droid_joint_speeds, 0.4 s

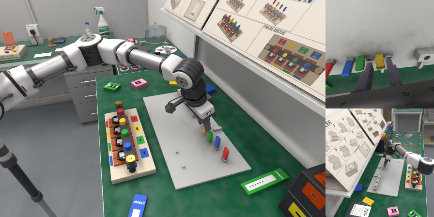R joints -29 101 93 84 97 79 117, 883 -119 60, 34 5 -94, -12 99 0, 29. Torso joints 573. Base. Camera 601 -566 506, 23 77 -59, 95 -30 -2

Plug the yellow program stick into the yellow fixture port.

[0.02, -0.04, 0.04, -0.03, 0.03, -0.04, 0.01, 0.90, 0.000, 0.000, 0.000, 0.000]
